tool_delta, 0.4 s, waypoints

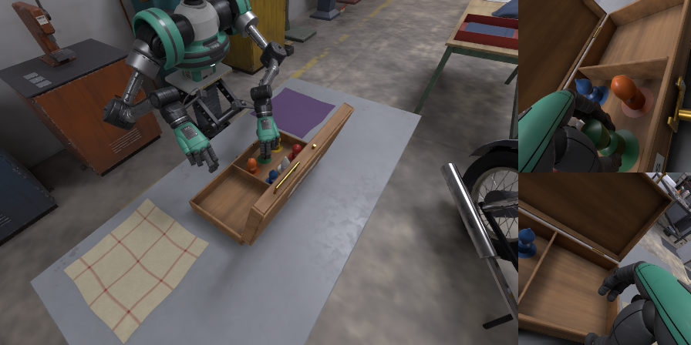R -191 535 516, 7 100 -6, 64 -9 -76, 51, tips 15 14 124, 24 80 125, 6 80 125, -10 40 66, -21 39 60. L -11 641 658, 2 100 -9, -15 9 98, 24, tips 15 -23 125, 24 -63 125, 6 -61 125, -10 -43 56, -22 -42 51. Base. Camera 681, -4 75 66, 100 5 0

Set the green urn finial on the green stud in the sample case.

R500500500500500500501t500500500i500500500m500500500r500500500l500500500 L499500507500500500486t501482495i499508498m500509496r500500500l500500500 B500500500
